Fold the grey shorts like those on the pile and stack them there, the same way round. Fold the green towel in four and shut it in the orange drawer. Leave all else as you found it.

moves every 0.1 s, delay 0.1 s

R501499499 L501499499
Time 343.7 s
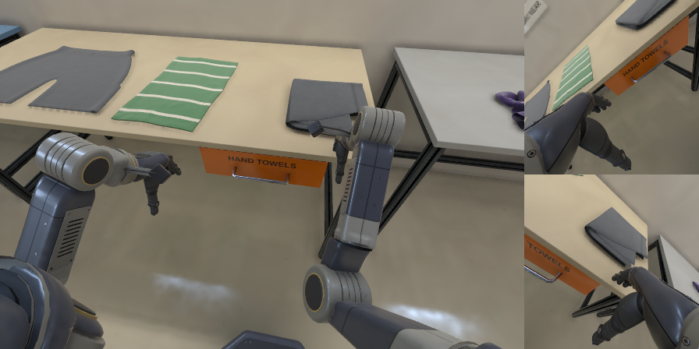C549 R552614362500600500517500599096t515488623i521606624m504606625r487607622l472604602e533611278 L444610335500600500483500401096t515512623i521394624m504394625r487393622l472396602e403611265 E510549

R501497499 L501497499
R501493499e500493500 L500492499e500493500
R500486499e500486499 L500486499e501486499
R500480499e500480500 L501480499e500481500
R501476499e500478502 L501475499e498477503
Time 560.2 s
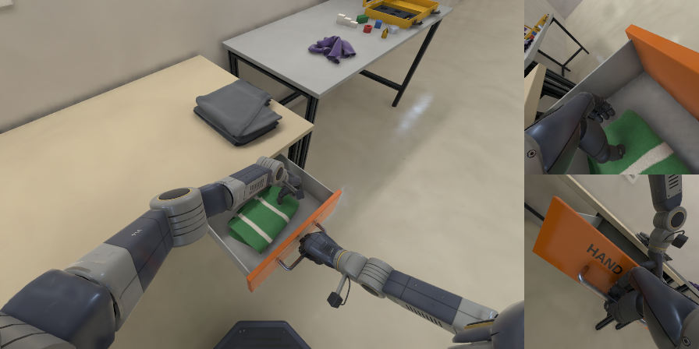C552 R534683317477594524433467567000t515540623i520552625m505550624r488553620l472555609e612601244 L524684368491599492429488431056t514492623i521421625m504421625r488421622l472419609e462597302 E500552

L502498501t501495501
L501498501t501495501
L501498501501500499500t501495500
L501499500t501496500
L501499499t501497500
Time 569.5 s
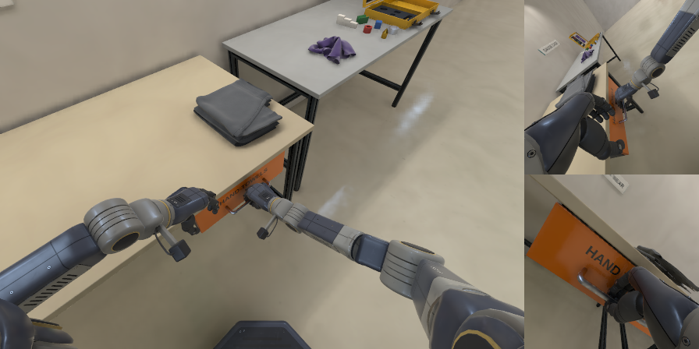C552 R489683365466587536439450562000t515540623i521551624m504549623r487552620l472555609e572615284 L465633319508599511445514418048t515485624i521422626m504422625r488421622l472419609e384593244 E500552

Rl501494498
Rt502521491i500496498r501498499l500496499
Rt500507498i500498500m500499500r500499500l501499500
R500497500t500499500i500501500m500501500r500501500l500501500
Rt500498500i500502500m500502500r500502500l500502500
R501498499t500499499i500504500m500504500r500504500l499504500
Rt500499499i500505500m500505500r500505500l499505500
Rt500490499i500513501m500515501r500512501l498514500
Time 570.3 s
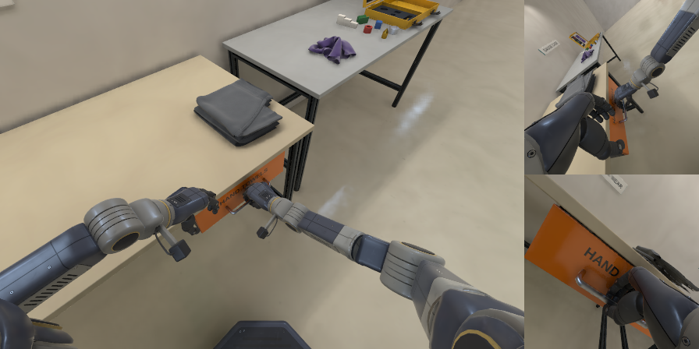C552 R489683365465586536440450562003t514534624i521553624m504552623r487555620l472558609e572615283 L465633319508599511445514418048t515485624i521422626m504422625r488421622l472419609e384593244 E500552

R502500498t501488500i500513501m500515502r500510501l500511500
Rt501490500r500509501l501509500
Rt500498501i500505501m500505501l502503500
hold
Ri500501500m500503500r500501500
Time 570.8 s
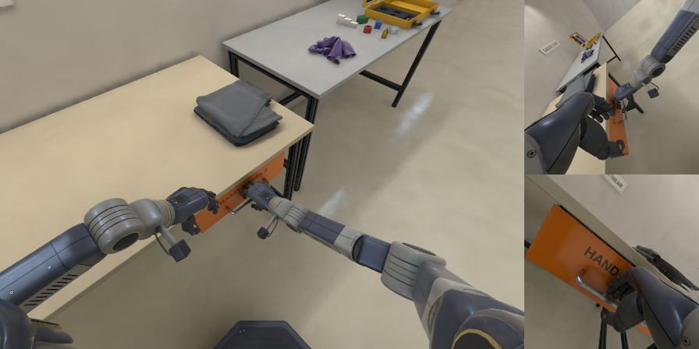C552 R489683365465586536440450562028t515523624i521568625m504566625r487568621l472571609e572615283 L465633319508599511445514418048t515485624i521421626m504422625r488421622l472419609e384593244 E500552

Rm500504501
hold
Rm500504501
R500499499m500504501
R501496498m500504501
R502492497m500505501
R504488495
R506485493
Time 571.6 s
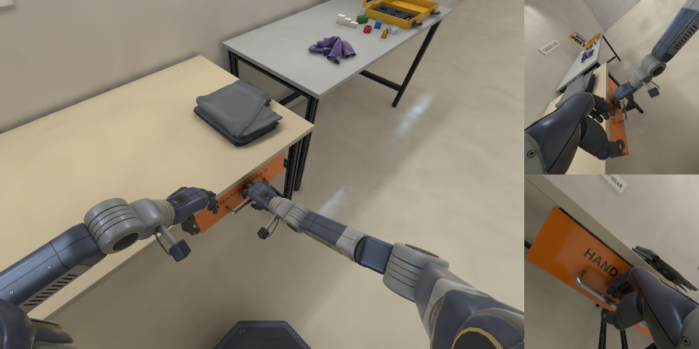C552 R490681364465586536440450562029t515525625i521568625m504570626r487569621l473571609e574615282 L465633319508599511445514418048t515485624i521421626m504422625r488421622l472419609e384593244 E500552

R509481491499500499500m500498500
R511477489498500498500m500497499
R511475488497500497500
R512475487496501497500
R513476487496501496500
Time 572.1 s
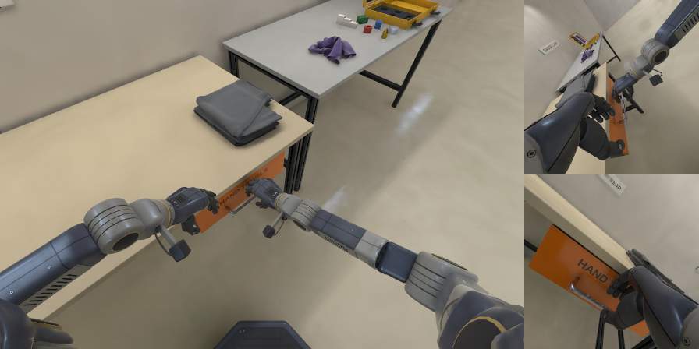C552 R495670359468588534439453564029t515525625i521568625m504569625r487569621l473571609e584614277 L465633319508599511445514418048t515485624i521421626m504422625r488421622l472419609e384593244 E500552

R512476486496501496500
R512476486496501497500
R513477486496500497500e516492496
R514477486496500497500
R513478486496500497500
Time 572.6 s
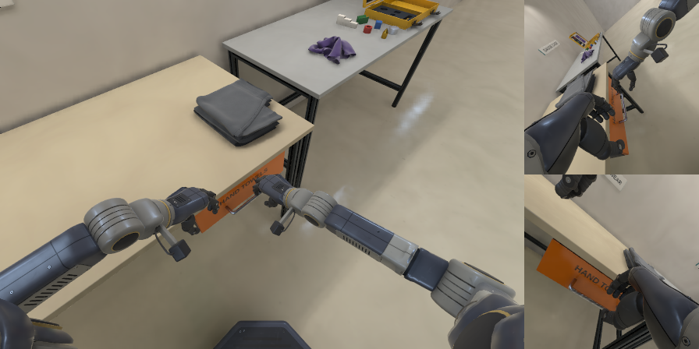C552 R501659352474592529438461568029t515525625i521568625m504569625r487569621l473571609e593612272 L465633319508599511445514418048t515485624i521421626m504422625r488421622l472419609e384593244 E500552

R510482489497501497500
R508486491498501498500
R506489493499500499500
R504493495499500499500
R503496497
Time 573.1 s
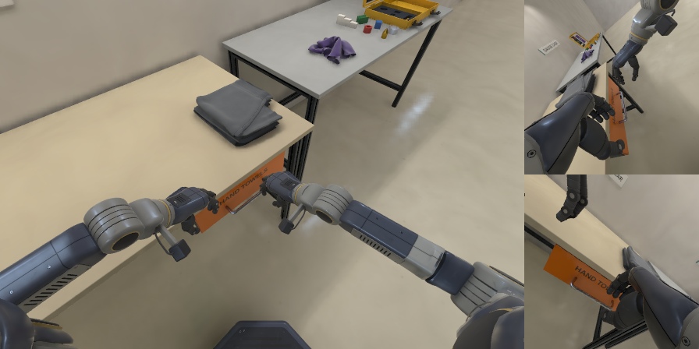C552 R507648346479595524437468570029t515525625i521568625m504569625r487569621l473571609e599608270 L465632319508599511445514418048t515485624i521421626m504422625r488421622l472419609e384593244 E500552

hold
hold
hold
hold
hold
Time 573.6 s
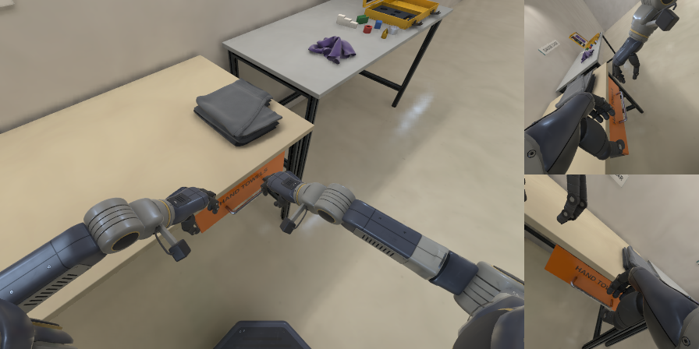C552 R508647345479595523437469571029t515525625i521568625m504569625r487569621l473571609e599608270 L465632319508599511445514418048t515485624i521422626m504422625r488421622l472419609e384593244 E500552

hold
hold
hold
hold
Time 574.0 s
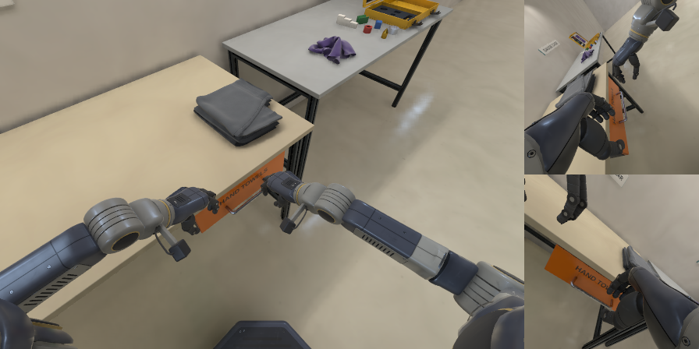C552 R508647345479595523437469571029t515525625i521568625m504569625r487569621l473571609e599608270 L465632319508599511445514418048t515485624i521421626m504422625r488421622l472419609e384593244 E500552

hold
hold
hold
hold
hold
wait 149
done
